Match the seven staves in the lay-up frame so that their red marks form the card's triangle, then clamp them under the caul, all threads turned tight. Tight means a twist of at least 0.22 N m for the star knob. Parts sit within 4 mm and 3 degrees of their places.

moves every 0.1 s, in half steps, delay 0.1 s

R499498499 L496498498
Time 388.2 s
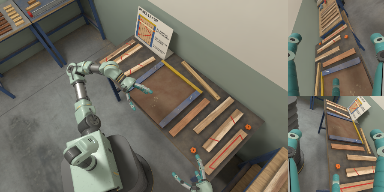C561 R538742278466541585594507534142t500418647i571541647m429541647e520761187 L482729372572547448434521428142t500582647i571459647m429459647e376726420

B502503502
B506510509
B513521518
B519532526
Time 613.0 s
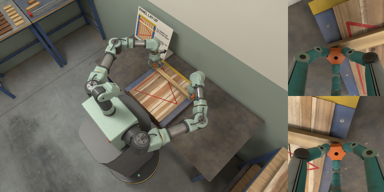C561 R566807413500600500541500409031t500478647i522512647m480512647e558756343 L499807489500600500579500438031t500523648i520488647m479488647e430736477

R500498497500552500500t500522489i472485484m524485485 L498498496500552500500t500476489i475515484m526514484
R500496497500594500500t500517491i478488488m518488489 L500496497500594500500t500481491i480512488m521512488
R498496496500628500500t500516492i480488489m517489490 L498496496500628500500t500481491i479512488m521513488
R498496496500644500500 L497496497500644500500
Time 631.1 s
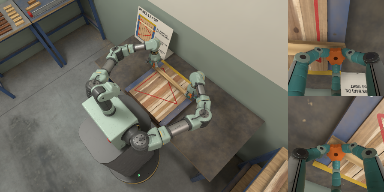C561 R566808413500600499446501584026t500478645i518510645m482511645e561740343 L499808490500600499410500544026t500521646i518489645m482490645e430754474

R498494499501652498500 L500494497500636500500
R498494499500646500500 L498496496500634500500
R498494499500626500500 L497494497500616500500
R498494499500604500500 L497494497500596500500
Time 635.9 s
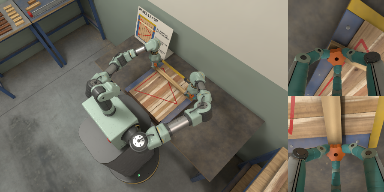C561 R566808413500600499599500512026t500479645i518510645m482510646e560727346 L499808490500600499599500515026t500522645i516488645m479492645e434766469

Lt499475487i484531480
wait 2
Lt499475486i484532480
Lt499475486m534502481
L497494495t499475486
Lt499475486m535502481
Ri473489483m525475479 Lt499475486
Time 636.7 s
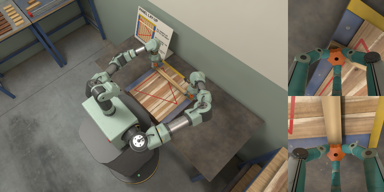C561 R566808413500600499599501512026t500479645i518510645m482510646e560727346 L499808490500600499599500515026t500522645i516489645m480492645e434766469

Lt499475486
Lt499475487
Lt499475487
Lt499475487m535501481
Rt500513494i485494493m514488491 Lt499487494i488516491m520501492
R498496496501502498500t500499500i499500500m501500500 L498496496503508500500t500500499i499500500m501500500
Rt500499500i501501500m499501500 Lt500501500i501499500m499499500
Rt500498500i502501500m498501500 L500496494503506497500t500502500i503499500m498498500
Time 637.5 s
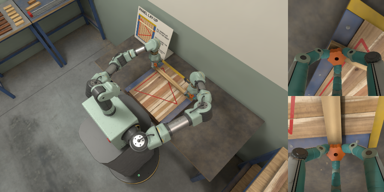C561 R566808413500600500599500511030t500476646i520511646m481512646e560727346 L499808490500600500599500513030t500525646i516487645m478493646e433766469

R498498496501500498500t500497500i502502500m497501500 L500496494t500503500i504499500m498497500
R498498496503500497500t500492500i507505500m491504500 L498496496503502497500t500508500i510497500m494493500
Rt500484500i515510500m484508500 Lt500516500i518493501m488490501
Rt500487500i513508500m487507500 Lt500513500i516494501m490491501
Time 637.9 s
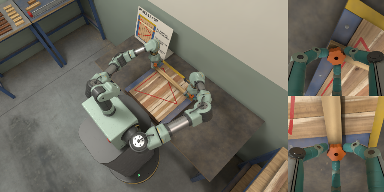C561 R566808413501600500599499511046t500468646i526515646m473516646e560726345 L499808489501600501599499512046t500533646i525484645m472487646e433767469

R500486497m492504500 L498482496501500498500t500507501i509496501
R500466497501500498500t500498500i503501500 L498458496
R499446492503500497500t500499501i501500501 L489438501504498495500
R501432480508500494500 L473428506511494491500m499499500
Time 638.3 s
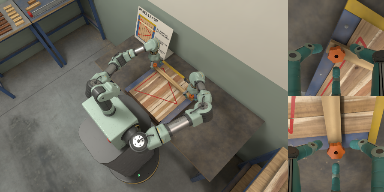C561 R566806413502600501599498511064t500460646i535520646m465520646e560725345 L499805489502600502599498512063t500540647i534480646m466481646e432766470

R508434454513500485500 L444434515520490483500
R517440419524500473500 L418442524529484475500e391508519
R522450389532500464500 L396452531538480469500e363524511
R524456372537500458500 L385456535540478466500e351532500
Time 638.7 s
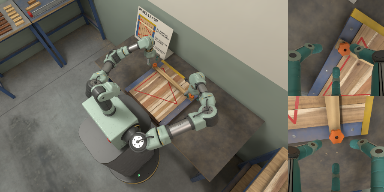C561 R568796406511599509599488510064t500460647i535520647m465519646e563718336 L491796493511599513598487517064t500540647i534480646m465480646e422762474

R523458367540498458500 L381458537541476465500
R523460367540498458500 L379460538543476463500
R525460368541498456500 L378462540544476464500
R525460368541500456500 L380462541544476464500e338506460
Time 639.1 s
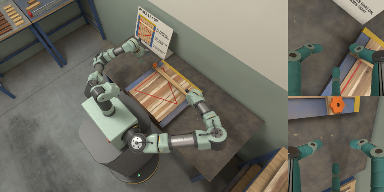C561 R574789384536588531592461505064t500460647i535520647m465519646e567716299 L471789500528587540589461524064t500540647i534480646m465480646e391767472

R519466390534500464500 L400466532539480470500e367498461
R511476427522500474500 L435474520e417496473
hold
hold
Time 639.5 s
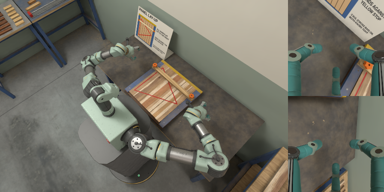C561 R576784370549576543585447498064t500460647i535520647m465519646e564721280 L458784505534576556581446523064t500540647i534480646m465480646e374766467

hold
hold
hold
hold
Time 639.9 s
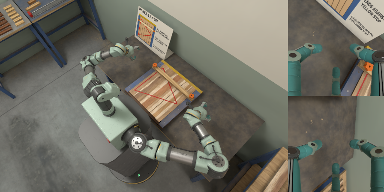C561 R577784370550575544584445498064t500460647i535520647m465519646e564722278 L458784506534575556581446523064t500540647i534480646m465480646e373766467

hold
L497496497
R498498499
hold
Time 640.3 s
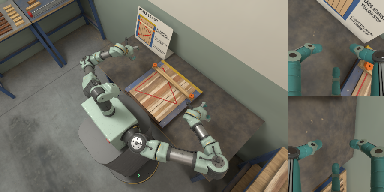C561 R577784370550575544584445498064t500460647i535520647m465519646e563722278 L458784505534575556581446523064t500540647i534480646m465480646e373766467

hold
hold
hold
hold
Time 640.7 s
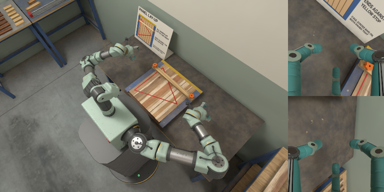C561 R577784370550575544584445498064t500460647i535520647m465519646e563722278 L458784505534575556581446523064t500540647i534480646m465480646e373766467

hold
hold
hold
hold
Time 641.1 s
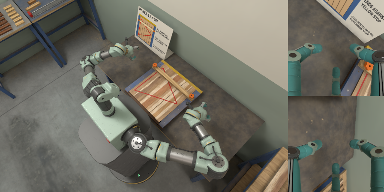C561 R577784370550575544584445498064t500460647i535520647m465519646e563722278 L458784505534575556581446523064t500540647i534480646m465480646e373766467

done
